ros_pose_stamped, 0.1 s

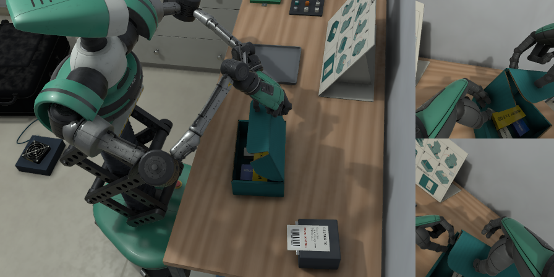R 547 37 223, -9 9 -99, 98 17 -7, 55, tips 15 11 124, 24 82 126, 7 81 126, -10 40 66, -21 39 59. L 520 110 123, 5 -83 -55, -100 -7 2, 10, tips 15 -34 124, 24 -59 125, 6 -59 126, -10 -40 66, -22 -39 60. Base. Camera 744 -859 1290, -26 56 -79, 95 29 -11
right_pose: {position: {x: 0.5469, y: 0.0367, z: 0.2233}, orientation: {x: -0.645, y: -0.761, z: -0.006, w: 0.063}}
right_gripper: {position: 0.0554}
right_thumb: {thumb_x: 0.0146, thumb_y: 0.0112, thumb_z: 0.1243}
right_index: {index_x: 0.0237, index_y: 0.0820, index_z: 0.1257}
right_middle: {middle_x: 0.0067, middle_y: 0.0811, middle_z: 0.1258}
right_ring: {ring_x: -0.0097, ring_y: 0.0400, ring_z: 0.0660}
right_little: {little_x: -0.0214, little_y: 0.0395, little_z: 0.0592}
left_pose: {position: {x: 0.5199, y: 0.1104, z: 0.1228}, orientation: {x: 0.647, y: -0.598, z: 0.341, w: 0.328}}
left_gripper: {position: 0.0101}
left_thumb: {thumb_x: 0.0147, thumb_y: -0.0339, thumb_z: 0.1241}
left_index: {index_x: 0.0235, index_y: -0.0587, index_z: 0.1251}
left_middle: {middle_x: 0.0062, middle_y: -0.0593, middle_z: 0.1256}
left_ring: {ring_x: -0.0099, ring_y: -0.0402, ring_z: 0.0661}
left_little: {little_x: -0.0217, little_y: -0.0393, little_z: 0.0599}
base: {forward: 0.0000, left: 0.0000, turn_left: 0.000}

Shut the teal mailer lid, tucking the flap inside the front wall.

right_pose: {position: {x: 0.5318, y: 0.0340, z: 0.2037}, orientation: {x: -0.645, y: -0.763, z: -0.016, w: 0.038}}
right_gripper: {position: 0.0480}
right_thumb: {thumb_x: 0.0146, thumb_y: 0.0148, thumb_z: 0.1243}
right_index: {index_x: 0.0237, index_y: 0.0781, index_z: 0.1257}
right_middle: {middle_x: 0.0067, middle_y: 0.0775, middle_z: 0.1258}
right_ring: {ring_x: -0.0098, ring_y: 0.0402, ring_z: 0.0654}
right_little: {little_x: -0.0213, little_y: 0.0394, little_z: 0.0589}
left_pose: {position: {x: 0.5161, y: 0.1103, z: 0.1168}, orientation: {x: 0.647, y: -0.599, z: 0.341, w: 0.327}}
left_gripper: {position: 0.0106}
left_thumb: {thumb_x: 0.0146, thumb_y: -0.0336, thumb_z: 0.1242}
left_index: {index_x: 0.0237, index_y: -0.0594, index_z: 0.1253}
left_middle: {middle_x: 0.0063, middle_y: -0.0595, middle_z: 0.1259}
left_little: {little_x: -0.0215, little_y: -0.0393, little_z: 0.0600}
base: {forward: 0.0000, left: -0.0001, turn_left: 0.000}
